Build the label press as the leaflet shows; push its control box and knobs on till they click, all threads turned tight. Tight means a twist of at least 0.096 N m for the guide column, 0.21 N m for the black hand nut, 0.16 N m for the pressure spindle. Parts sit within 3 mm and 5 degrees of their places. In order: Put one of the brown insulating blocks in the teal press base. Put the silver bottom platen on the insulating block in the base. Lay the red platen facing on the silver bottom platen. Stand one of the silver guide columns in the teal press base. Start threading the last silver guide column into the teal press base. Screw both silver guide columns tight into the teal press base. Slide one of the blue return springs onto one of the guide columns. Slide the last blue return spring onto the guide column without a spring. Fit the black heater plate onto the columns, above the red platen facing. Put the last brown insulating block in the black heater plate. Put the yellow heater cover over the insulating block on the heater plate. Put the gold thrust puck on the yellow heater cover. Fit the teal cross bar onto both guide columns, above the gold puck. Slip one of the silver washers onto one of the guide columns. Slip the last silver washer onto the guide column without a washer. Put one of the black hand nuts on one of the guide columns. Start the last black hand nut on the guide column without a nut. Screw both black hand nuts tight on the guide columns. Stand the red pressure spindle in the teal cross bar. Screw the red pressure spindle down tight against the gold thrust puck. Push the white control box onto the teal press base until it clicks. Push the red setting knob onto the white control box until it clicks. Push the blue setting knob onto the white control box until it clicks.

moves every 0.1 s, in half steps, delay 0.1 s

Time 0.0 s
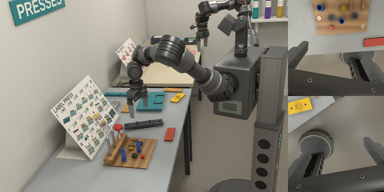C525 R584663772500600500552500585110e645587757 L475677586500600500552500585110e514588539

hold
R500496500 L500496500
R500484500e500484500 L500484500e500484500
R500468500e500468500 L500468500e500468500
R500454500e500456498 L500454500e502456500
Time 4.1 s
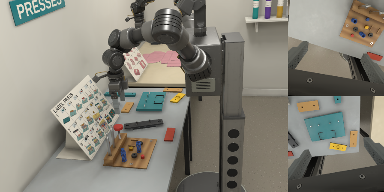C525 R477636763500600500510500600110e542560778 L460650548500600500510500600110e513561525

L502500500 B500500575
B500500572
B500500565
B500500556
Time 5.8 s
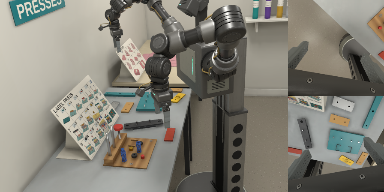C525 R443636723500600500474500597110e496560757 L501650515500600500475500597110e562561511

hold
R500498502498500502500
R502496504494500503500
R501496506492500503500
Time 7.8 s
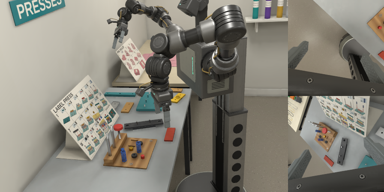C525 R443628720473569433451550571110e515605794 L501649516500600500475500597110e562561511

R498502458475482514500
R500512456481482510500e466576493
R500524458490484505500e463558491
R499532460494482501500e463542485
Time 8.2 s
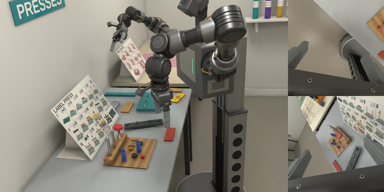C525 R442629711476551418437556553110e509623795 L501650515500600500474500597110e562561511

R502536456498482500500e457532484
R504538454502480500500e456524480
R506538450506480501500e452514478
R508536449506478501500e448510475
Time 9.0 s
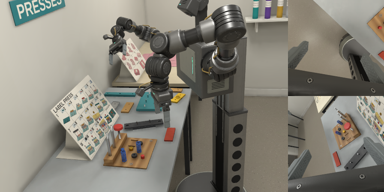C525 R445643691501555416423553534110e490632785 L501650515500600500474500597110e562561511

R516524459518476506500e453468466
R515526465519476508500e457462466
R512524473521478508500e461454469
R512520481523480508500e465448465
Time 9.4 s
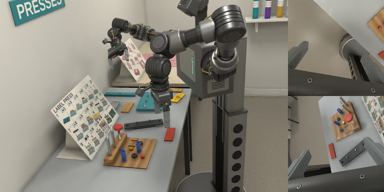C525 R447648683511563423416547527110e479625778 L501650515500600500474500597110e562561511

R509518491525480510500e471440465
R508516499527482510500e475440466
R503514506527484510500e482436470
R501512514527486510500e488434471
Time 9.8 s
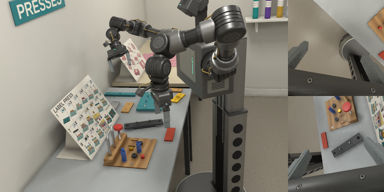C525 R450653680518578440409536520110e473614771 L501650515500600500474500597110e562561511

R498508522527490510500e496434476
R498504528527492510500e500436476
R495500534527492510500e506434478
R493498538525494510500e512434479
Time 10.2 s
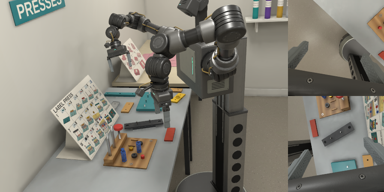C525 R449654684516589458405525518110e472600766 L501650515500600500474500597110e562561511

R490494541525496510500e514438481
R492490543523498508500e515444483
R492488543521500508500e519446486
R492488543521500508500e521450486
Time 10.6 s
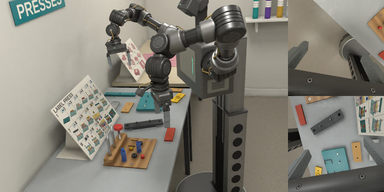C525 R448653692510596475403515518110e475587762 L501650515500600500474500597110e562561511

R494486544519502508500e523454488
R494484542517502508500e523458490
R495484540516502505500e521462492
R497484536514502505500e519468492
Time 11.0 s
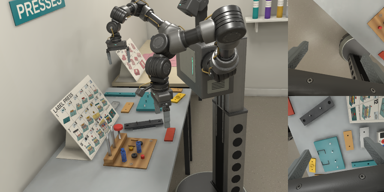C525 R446650701505599488402507521110e480578760 L501650515500600500475500597110e562561511

R497486532512504505500e519474494
R498488528510504505500e516478495
R498490522508502503500e512482495
R501492516506502503500e510486495
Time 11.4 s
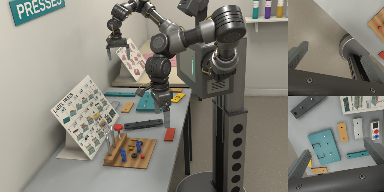C525 R445648708501600497403502524110e484572759 L501650515500600500475500597110e562561511

R501494512
R499496506502500500500
hold
hold
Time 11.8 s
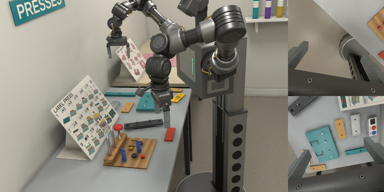C525 R445646711500600499403500524110e485570759 L501650515500600500474500597110e562561511

hold
R500512502500500500463
R501528506
R501556514
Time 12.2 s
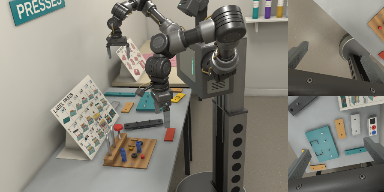C525 R445647711500600500403500524110e485571759 L501650515500600500474500597110e562561511

R500580518
R500604524e478554524
R500618526e476560524
R502626526e472580528
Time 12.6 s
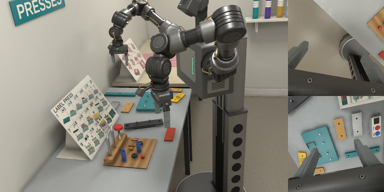C525 R445663715500600500403500524073e481579763 L501650515500600500474500597110e562561511

R502624526500500502500e473594530
R502626528e478600528
R502624528e484598527
R502624528e488600523
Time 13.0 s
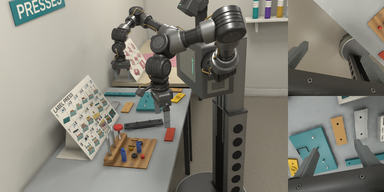C525 R446689720500600500403500524073e475598768 L501650515500600500474500597110e562561511

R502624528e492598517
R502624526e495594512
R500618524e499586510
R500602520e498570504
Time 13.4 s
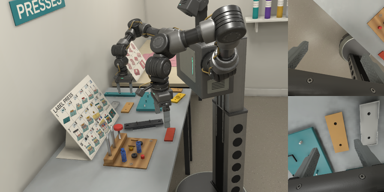C525 R446716726500600500403500524073e473618772 L501650515500600500474500597110e562561511

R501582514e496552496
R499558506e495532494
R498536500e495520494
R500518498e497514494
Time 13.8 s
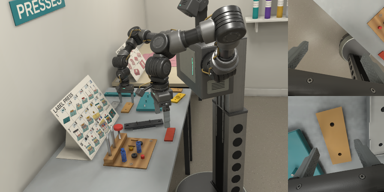C525 R446734729500600500403500524073e473629772 L501650516500600500475500597110e562561511

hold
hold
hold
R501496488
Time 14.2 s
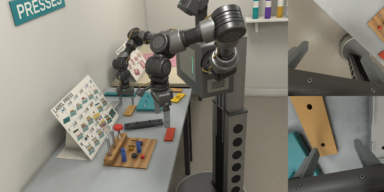C525 R446736729500600500403500524073e472631771 L501650515500600500474500597110e562561511

R504492474
R508484451
R510478431
R511486421502498500500
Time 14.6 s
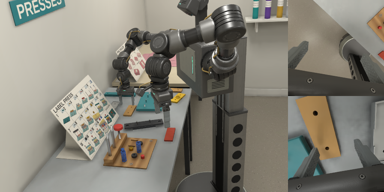C525 R447735724500600500403500524073e470631769 L501650516500600500474500597110e562561511

R510500427e455502442
R508516455
R504522482
R500516498
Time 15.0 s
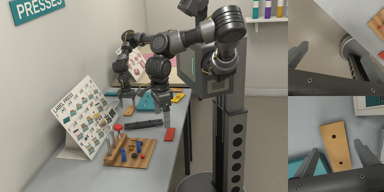C525 R449734710499600501403499523073e462631759 L501650515500600500474500597110e562561511

hold
hold
hold
hold
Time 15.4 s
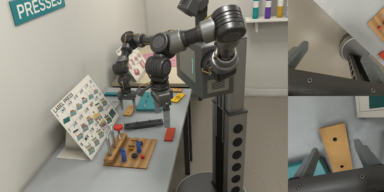C525 R449736710500600501403499523073e462633758 L501649516500600500475500597110e562561511

hold
R500506502498500500500
R500516502
R500524500
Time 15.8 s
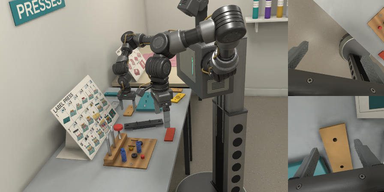C525 R449737709500600500403500523073e462633758 L501650515500600500475500597110e562561511

R500528498500500498500
R500526500
R500518500
R502510500
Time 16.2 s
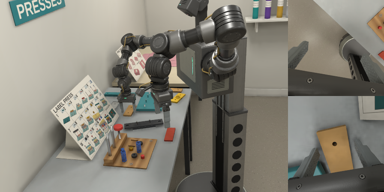C525 R449742710501600500403501523073e461636757 L501650515500600500474500597110e562561511

hold
hold
hold
R500498500500500500460
R500498500500500500460
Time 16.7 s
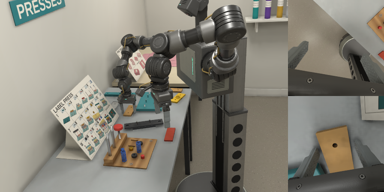C525 R449743710501600500403501523073e461637757 L501650515500600500474500597110e562561511

R500500500500500500460
R500500500500500500460
R500500500500500500490
R500500500500500500490
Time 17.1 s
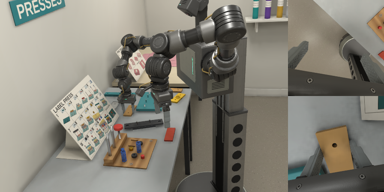C525 R449743710501600500403501523054e461637757 L501650515500600500474500597110e562561511

R500500500500500500490
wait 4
R500488500
R502472502
R515450513
R535438531500498500500
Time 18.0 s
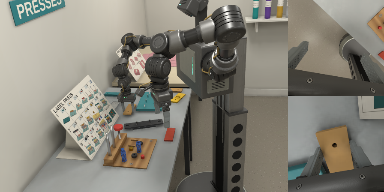C525 R449739710501600500403501523054e462635758 L501650515500600500474500597110e562561511

R562440553500496500500e552464571
R582450573500496500500e573472583
R593458582500496498500e589478590
R591466580500494498500e599488587
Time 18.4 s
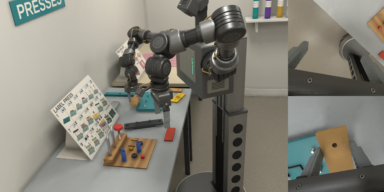C525 R463728722500600500402500521054e472629772 L501650515500600500475500597110e562561511

R582486569
R567506556500496498500
R537524533
R513528513
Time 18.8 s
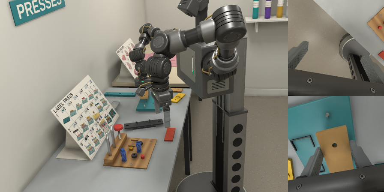C525 R479726736501600499402501518054e492629787 L501649516500600500474500597110e562561511

R502520502502500500500
hold
R500498500
hold
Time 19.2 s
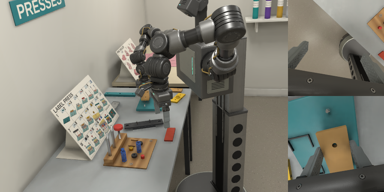C525 R479729736501600500402501518054e493630788 L501650515500600500474500597110e562561511

hold
hold
R500502500
R500504500
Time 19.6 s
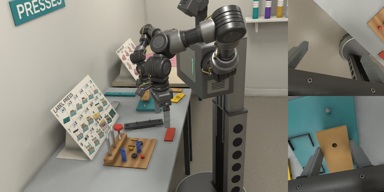C525 R479729737501600500402501518054e493630788 L501650515500600500475500597110e562561511

R500508500
R500510500
R502510500
R500510500
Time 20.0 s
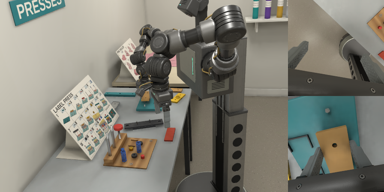C525 R479731737501600500402501517054e493631787 L501650515500600500474500597110e562561511

R500510502
R500510502
R500510500
R500510500
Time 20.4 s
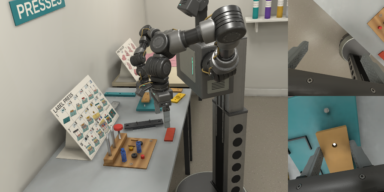C525 R479733737501600500402501518054e492631787 L501650515500600500474500597110e562561511

R500510500
R500510500e504512502
R500510500
R502510500
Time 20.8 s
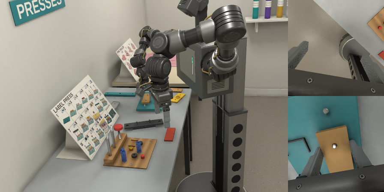C525 R479736737501600500402501518054e492633787 L501650515500600500474500597110e562561511

R500506500
R500502500
R500502500
hold
hold
R500500500
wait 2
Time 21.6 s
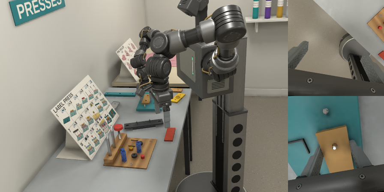C525 R479737737501600500402501518054e492634787 L501650515500600500474500597110e562561511

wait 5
R500500500500500500520
hold
hold
hold
R500498500
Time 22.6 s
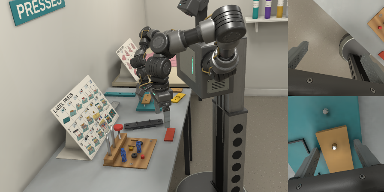C525 R479737737501600500402501518074e492634787 L501650515500600500474500597110e562561511

R500488500
R498478500
R482462498
R458454498500502500500
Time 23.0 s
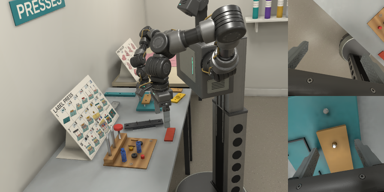C525 R479735737501600500402501518074e493633787 L501650515500600500474500597110e562561511

R424466497500504500500
R396486495500504500500
R382496494500506500500
R378498494500506500500e438494455
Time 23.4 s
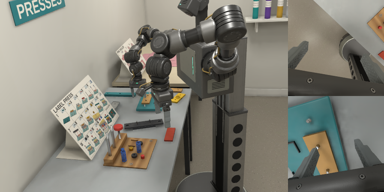C525 R465728736501600499402501520074e488631784 L502650515500600500474500597110e562561511

R378498496500506500500e436488450
R382498496502506502500
R382498496502506502500
R390502495500506502500
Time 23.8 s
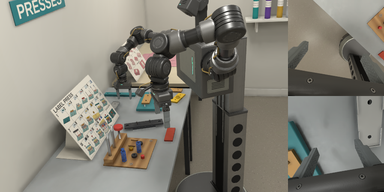C525 R440728735501600499403501524074e475629774 L501650515500600500475500597110e562561511

R414518497
R446532497
R474534500
R494526501
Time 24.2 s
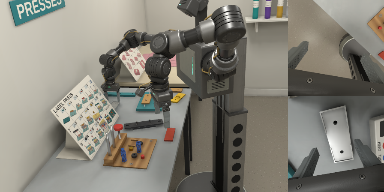C525 R421731734501600499404501527074e465632763 L501650515500600500475500597110e562561511

R502516502502502500500
hold
hold
hold
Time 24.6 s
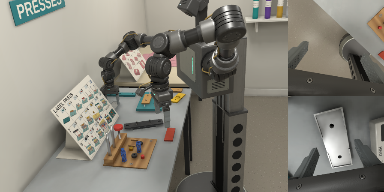C525 R420735734501600500404501527074e464634762 L501650516500600500475500597110e562561511

R500508500
R500518500500498502500
R500528500
R500534500
